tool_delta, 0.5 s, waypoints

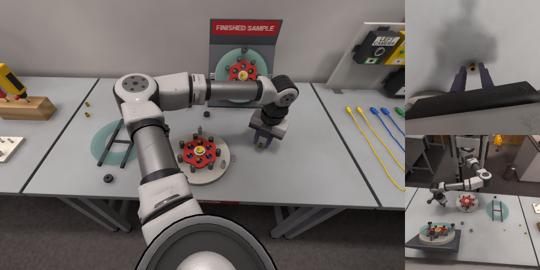R 211 523 398, 0 100 -1, 85 -1 -53, 29. Base. Head 3 50. Camera 549, 0 77 64, 100 0 0

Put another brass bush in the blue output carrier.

R500500502500500500471 B500500500
